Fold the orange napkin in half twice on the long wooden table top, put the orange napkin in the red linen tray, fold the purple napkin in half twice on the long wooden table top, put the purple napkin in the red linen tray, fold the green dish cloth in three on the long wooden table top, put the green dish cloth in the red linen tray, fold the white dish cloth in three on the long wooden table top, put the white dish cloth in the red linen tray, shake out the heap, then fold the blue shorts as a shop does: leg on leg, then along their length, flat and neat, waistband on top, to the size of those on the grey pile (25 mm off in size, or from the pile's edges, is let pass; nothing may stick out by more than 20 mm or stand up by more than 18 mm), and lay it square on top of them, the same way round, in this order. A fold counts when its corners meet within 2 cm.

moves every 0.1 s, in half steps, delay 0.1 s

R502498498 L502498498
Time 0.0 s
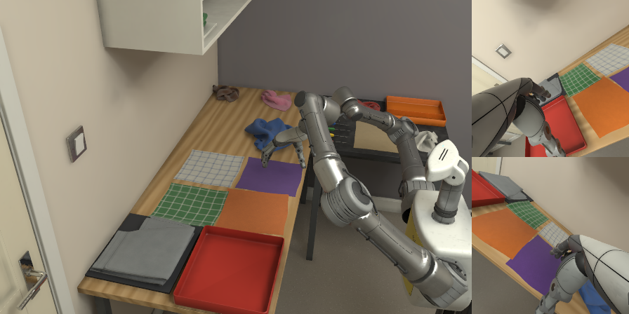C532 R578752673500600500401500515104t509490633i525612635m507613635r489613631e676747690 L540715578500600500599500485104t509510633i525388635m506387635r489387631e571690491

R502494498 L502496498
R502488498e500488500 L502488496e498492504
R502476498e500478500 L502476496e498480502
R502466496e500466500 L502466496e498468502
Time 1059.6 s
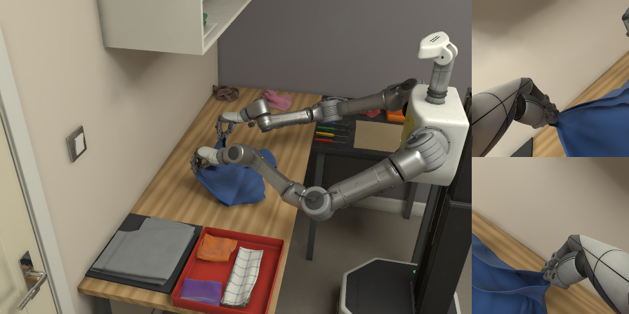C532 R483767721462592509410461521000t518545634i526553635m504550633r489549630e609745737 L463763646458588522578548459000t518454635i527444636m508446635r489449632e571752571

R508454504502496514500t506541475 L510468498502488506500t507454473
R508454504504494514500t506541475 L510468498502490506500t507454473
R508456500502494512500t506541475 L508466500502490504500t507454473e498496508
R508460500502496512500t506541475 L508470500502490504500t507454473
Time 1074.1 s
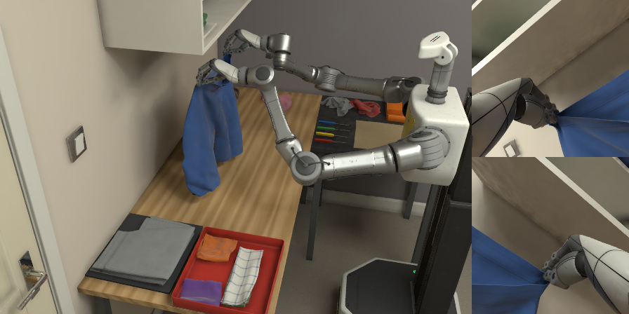C532 R487670723423561519441421514000t518545634i526553635m504549633r489549630e602712745 L466671644423561519560579485000t518454635i527444636m508446635r489449632e559720580

R438510516502500508500t506541475 L438510512502500510500t507454473
R442514514502500508500t506541475 L442516512502500508500t507454473
R468530508t506541475e490518478 L468530506502500506500t507454473
R500542502t506541475e506532500 L500540500t507454473
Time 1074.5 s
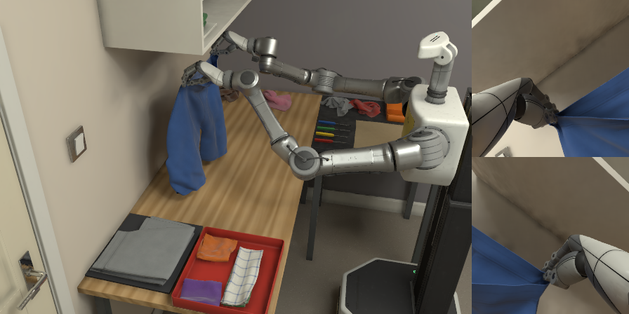C532 R474674726420557520445418513000t518545634i526553635m504549633r489549630e599714739 L453674647421557520556582486000t518454635i527444636m508446635r489449632e559720585

R528542494t506541475e516540514 L528540492t507454473
R546536490t506541475 L544536488500500500500t507454473
R556534488t506541475 L554534484t507454473
R558532486500500498500t506541475 L558532484500500498500t507454473
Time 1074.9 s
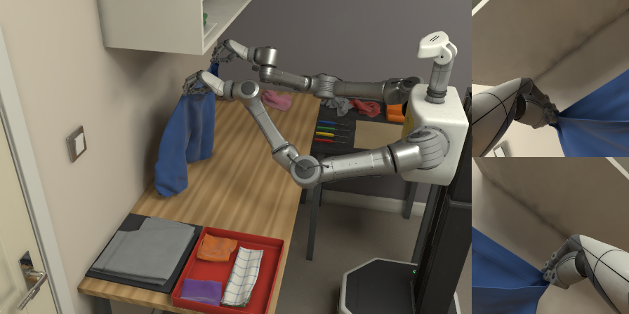C532 R480683725420556520445417513000t518545634i526553635m504549633r489549630e604723744 L459683645420557520555582486000t518454635i527444636m508446635r489449632e562731580

R556534486498500496500t506541475 L556534484500500496500t507454473
R554538488498500496500t506541475 L554538486t507454473
R552540490500500496500t506541475 L550540486498498496500t507454473e516538474
R550540490500500496500t506541475 L550540488498498496500t507454473
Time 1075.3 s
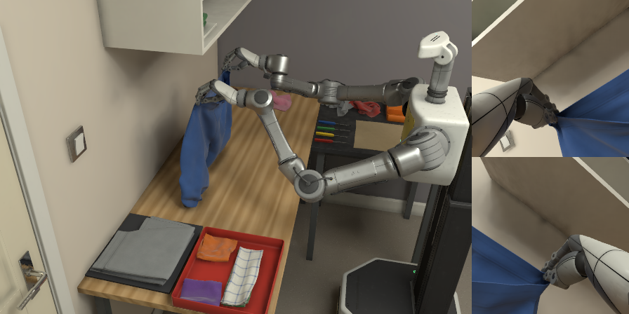C532 R491691722421558519444418514000t518545634i526553635m504549633r489549630e610731748 L470691642421558520556581486000t518454635i527444636m508446635r489449632e565741574

R548540488500500496500t506541475e526528518 L550540488498500496500t507454473
R548542488498500496500t506541475 L548542486498500496500t507454473
R548542488498500496500t506541475 L548544486500500496500t507454473
R548542490500500496500t506541475 L548544488500500496500t507454473
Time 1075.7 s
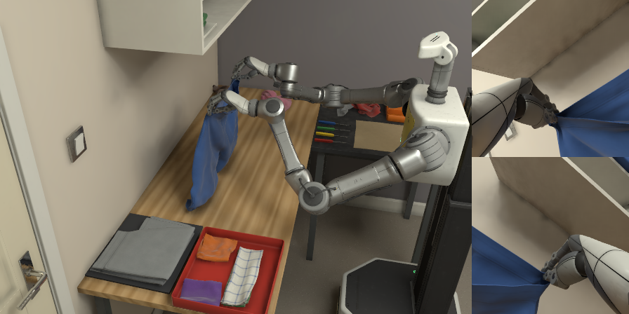C532 R501700720422560519442420514000t518545634i526553635m504549633r489549630e616738752 L480700640422560519558580485000t518454635i527444636m508446635r489449632e570750569

R548544490500500496500t506541475 L548542488498500496500t507454473
R548544488500500496500t506541475 L546542488498500496500t507454473
R548542488500500496500t506541475e528528510 L546544488498500496500t507454473
R548542490500500496500t506541475e530526510 L546546488t507454473
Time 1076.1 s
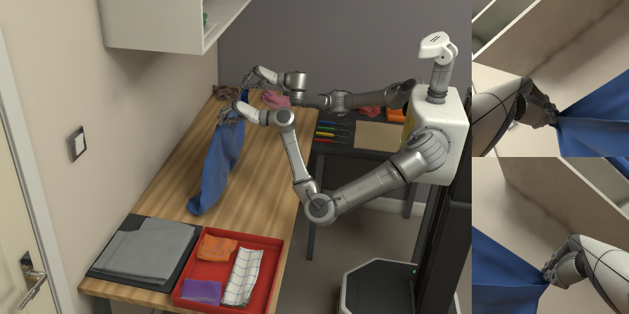C532 R511710717423561519441421514000t518545634i526553635m504549633r489549630e623746754 L490710637424562519560579485000t518454635i527444636m508446635r489449632e575758565

R546544490498500496500t506541475e530530506 L546546488500500496500t507454473
R546546490498500496500t506541475 L546544488500500496500t507454473
R546548490500500496500t506541475 L546546486498498496500t507454473e530532480
R544546490500500496500t506541475 L544546488498498496500t507454473
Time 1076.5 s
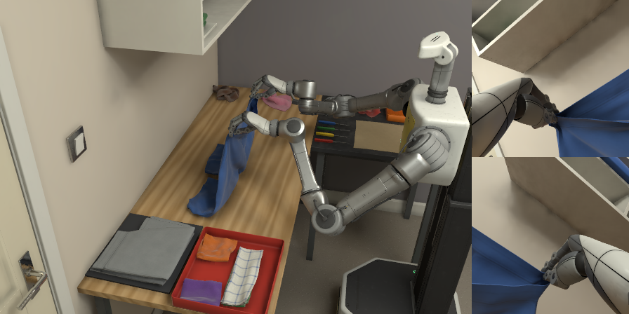C532 R520720715425563518439423515000t518545634i526553635m504549633r489549630e630753755 L500720635425564519562577485000t518454635i527444636m508446635r489449632e582766561

R544546488500500496500t506541475 L544546488498500496500t507454473
R544544490500500496500t506541475 L544546488500500496500t507454473
R544544490500500496500t506541475e534526502 L544546488500500496500t507454473
R544546490t506541475e536526502 L544546488t507454473
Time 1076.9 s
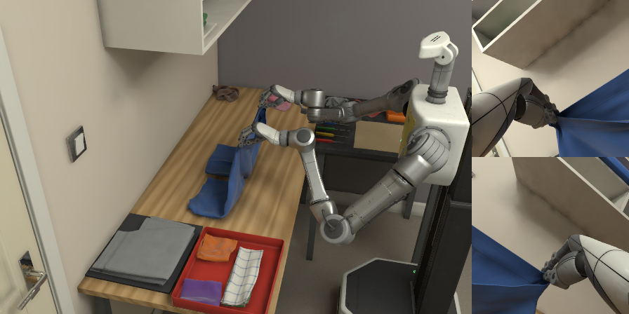C532 R530730713426565518437424515000t518546634i526553635m504549633r489549630e638759755 L509730633427566519564575484000t518454635i527444636m508446635r489449632e590774558

R546548490500500496500t506541475e538528500 L544546488498500498500t507454473
R546546490t506541475e538530498 L546546488t507454473
R544546490t506541475e540530496 L546548488500500498500t507454473
R544546490t506541475e544530496 L544548488t507454473
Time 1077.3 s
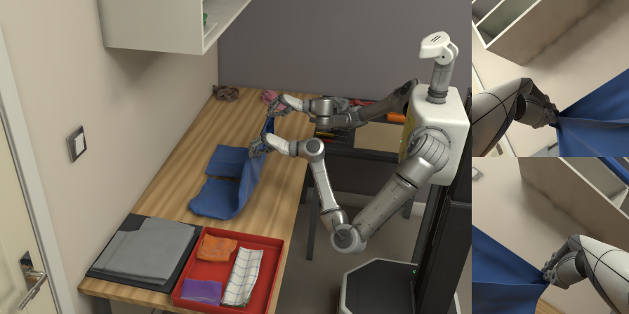C532 R539740711427566518435425516000t518546634i526553635m504549633r489549630e647766755 L518740630428566518564575484000t518454635i527444636m508446635r489449632e600781554

R544546488t506541475e544528494 L544546488t507454473
R544546490t506541475e546528494 L544546490t507454473
R540544490t506541476e544526494 L540544490t507454473
R536538492t506541476e538520494 L536538490t507454473
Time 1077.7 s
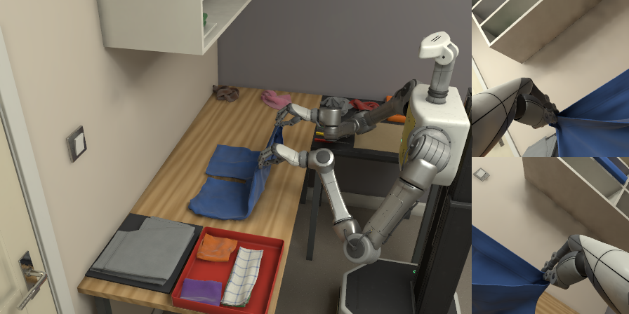C532 R548750708427567518435425516000t518546634i526553635m504549633r489549630e657772754 L527750628428567518565574484000t518454635i527444636m508446635r489449632e612787550

R528528494t506541475e530514496 L528530492t507454473
R520520496t506541475e522510496 L520520494t507454473
R510510498t506541475e510504498 L510510496t507454473
Rt506541475 Lt507454473
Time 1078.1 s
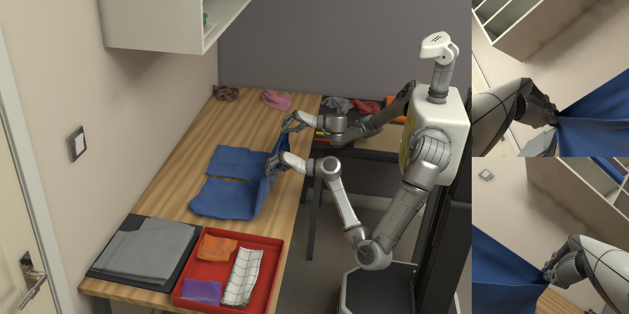C532 R553756707428567518435425516000t518546634i526553635m504549633r489549630e662775753 L533756627428567518565574484000t518454635i527444636m508446635r489449632e618789548

Rt506541476 Lt507454473
Rt506541476 Lt507454473
R502498500t506541475 Lt507454473
Rt506541475 Lt507454473
Rt506541475 Lt507454473
Rt506541476 Lt507454473
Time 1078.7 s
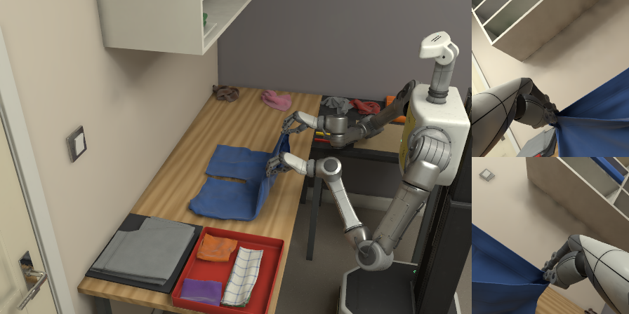C532 R553756707428567518435426516000t518546634i526553635m504549633r489549630e662775753 L532756627428567518565574484000t518454635i527444636m508446635r489449632e618789548

Rt506541476 Lt507454473
Rt506541475 Lt507454473
R502498500t506541475 L502500500t507454473
Rt506541475e502494498 Lt507454473e502492498
R502500500t506541475e508488498 L502500498t507454473e508484494
Rt506541475e514482496 Lt507454473e516480494
Rt506541476e516478494 Lt507454473e522476496
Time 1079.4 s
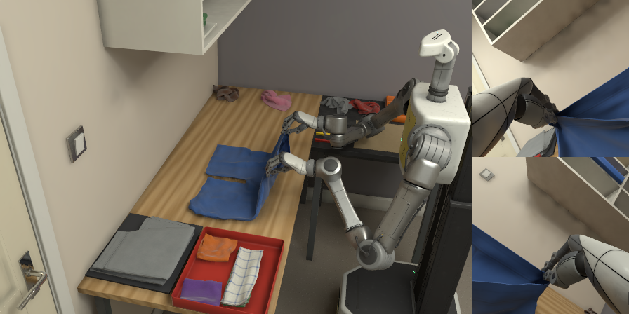C532 R553756707428567518435426516000t518546634i526553635m504549633r489549630e663773753 L532756627428567518565574484000t518454635i527444636m508446635r489449632e620787547

Rt506541476e518474494 Lt507454473e524472496
Rt506541475e518472492 Lt507454473e526468496
Rt506541475e520470492 Lt507454473e526468496
Rt506541475e518470492 Lt507454473e524468498
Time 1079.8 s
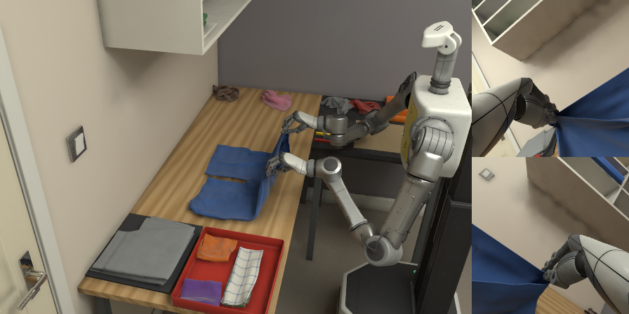C532 R553756707428567518435425515000t518546634i526553635m504549633r489549630e668767751 L532756627428567518565574484000t518454635i527444636m508446635r489449632e625781546

Rt506541475e516472492 Lt507454473e522470498
Rt506541475e512474492 Lt507454473e518472500
R502498500t506541475e510478494 L502498498t507454473e514476500
Rt506541475e506484496 Lt507454473e510482500
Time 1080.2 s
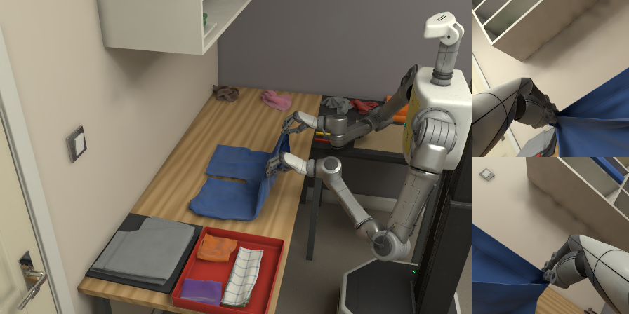C532 R553756707428567518435426515000t518546634i526553635m504549633r489549630e671761750 L533756627428567518565574484000t518454635i527444636m508446635r489449632e629775546

R502498500t506541475 Lt507454473
Rt506541475 Lt507454473
Rt506541475 Lt507454473
Rt506541475 Lt507454473
Rt506541475 Lt507454473
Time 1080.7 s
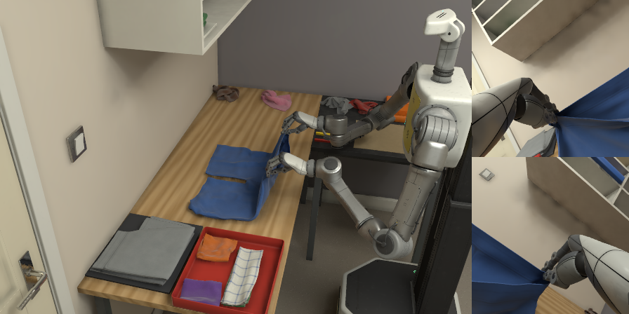C532 R553756707428567518435426516000t518546634i526553635m504549633r489549630e671761750 L532756627428567518565574484000t518454635i527444636m508446635r489449632e630774545

Rt506541475 Lt507454473
Rt506541475 Lt507454473 B498500500
Rt506541475 Lt507454473 B489500500
Rt506541475 Lt507454473 B477500500
Rt506541475 Lt507454473 B472500500
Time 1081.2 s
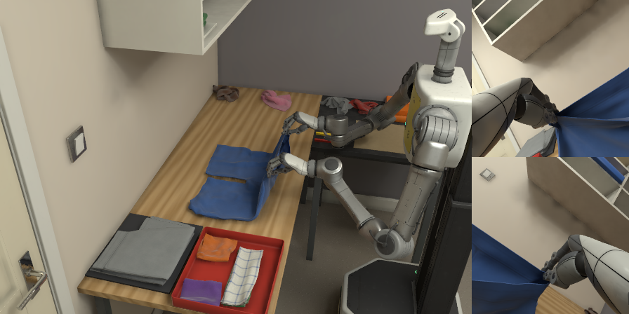C532 R556757706428567518435426516000t518546634i526553635m504549633r489549630e676761749 L536757626428567518565574484000t518454635i527444636m508446635r489449632e635774544

Rt506541475 Lt507454473 B479500500
Rt506541475 Lt507454473
Rt506541475 Lt507454473
Rt506541475 L486506502t507454473
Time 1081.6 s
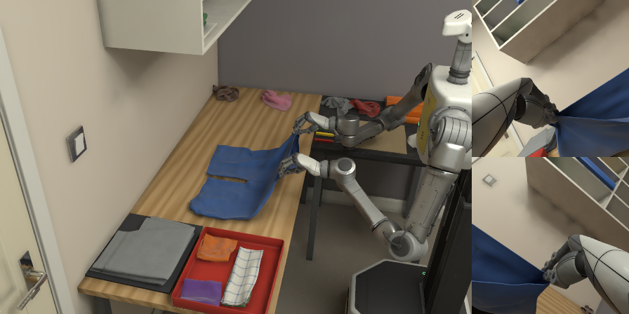C532 R563756705428567518435425516000t518546634i526553635m504549633r489549630e681761747 L543756624428567518565574484000t518454635i527444636m508446635r489449632e640774543

R500498500t506541475 Lt507454473
Rt506541475 Lt507454473
Rt506541475 Lt507454473
Rt506541475 Lt507454473
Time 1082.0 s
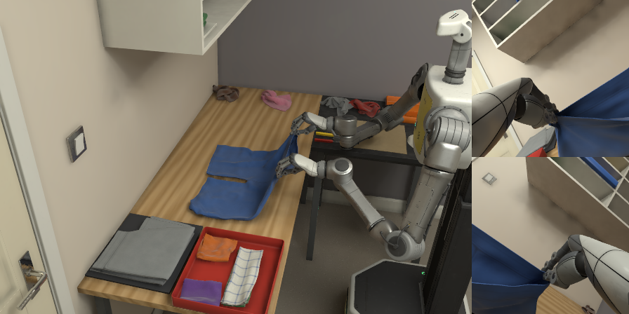C532 R563756705428567518435425515000t518546634i526553635m504549633r489549630e681761748 L543756624428567518565574484000t518454635i527444636m508446635r489449632e640774543

Rt506541475 Lt507454473
Rt506541475 Lt507454473
Rt506541475 Lt507454473
Rt506541475 Lt507454473
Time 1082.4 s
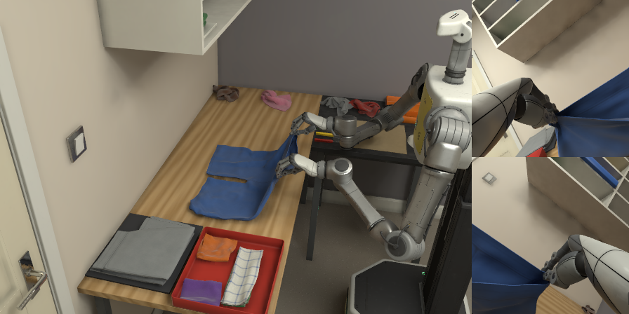C532 R563756705428567518435426516000t518546634i526553635m504549633r489549630e681761748 L542756625428567518565574484000t518454635i527444636m508446635r489449632e639774543

Rt506541475 Lt507454473
R502502498t506541475 L502502498t507454473
R504510498t506541475 L506510498t507454473
R510520498500500502500t506541475 L510520496500500502500t507454473
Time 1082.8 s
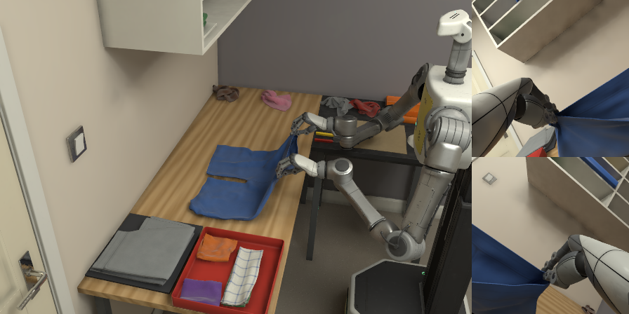C532 R563757704428567518435426516000t518546634i526553635m504549633r489549630e681761747 L542757624428567518565574484000t518454635i527444636m508446635r489449632e640774543

R514528496t506541475 L514528494t507454473
R516536496500500502500t506541475 L516536494502500502500t507454473
R516542496500500504500t506541475e524510490 L518542492502500504500t507454473
R518544496t506541475e524510490 L518544492t507454473
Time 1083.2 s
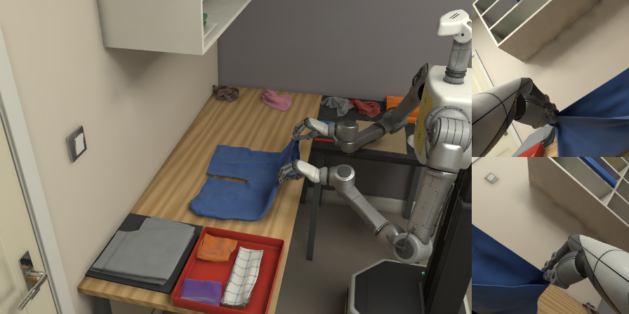C532 R566765704426565518437424516000t518546634i526553635m504549633r489549630e687763745 L545764623427565519564576484000t518454635i527444636m508446635r489449632e648776543

R516540494502500502500t506541475e522510490 L516542492500500502500t507454473
R514534496t506541475e516508490 L514534494500500502500t507454473
R512526498500500502500t506541475e512504494 L510526494t507454473
R508518498t506541475 L508518496t507454473
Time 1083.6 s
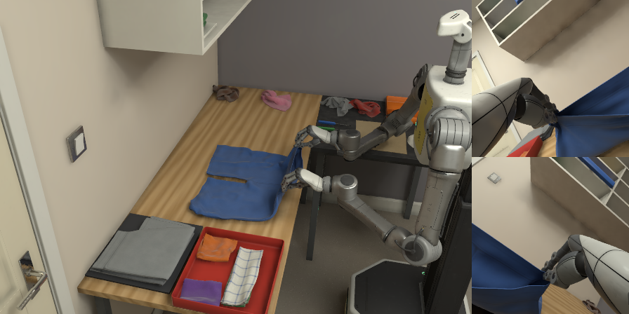C532 R568772703426564519438423515000t518546634i526553635m504549633r489549630e691765743 L548772622426565519563576484000t518454635i527444636m508446635r489449632e655777542

Rt506541475 Lt507454473
Rt506541475 L502500498t507454473
Rt506541475 Lt507454473
Rt506541475 Lt507454473
Rt506541475 Lt507454473
Rt506541475 Lt507454473
Rt506541475 Lt507454473
Rt504534482i492478489m502493496 Lt507454473
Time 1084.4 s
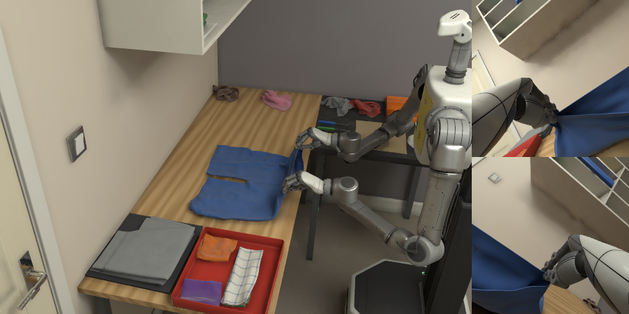C532 R568773703426564518438423515000t518546634i526553635m504549633r489549630e691765743 L548773622426565519563576484000t518454635i527444636m508446635r489449632e655777542

Rt503527488i494483492m502495498 Lt507454473
Rt502519492i495487494m501497498 Lt507454473
Rt501514495i496490496m499498499 Lt507454473
R502500502t501511496i497491496m500498499 Lt507454473
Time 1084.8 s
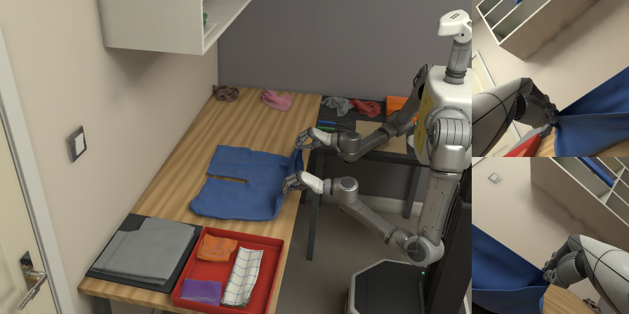C532 R568773703425564518438423515000t518545634i526555636m506551634r489551631e691765743 L548773622426565519563576484000t518454635i527444636m508446635r489449632e655777542

R502500504t501508497i498492497m500499500 Lt507454473
R504498506t501507498i498492497 Lt507454473
R504498508t500505498i497493497 Lt507454473
R502500508m500501500 Lt507454473
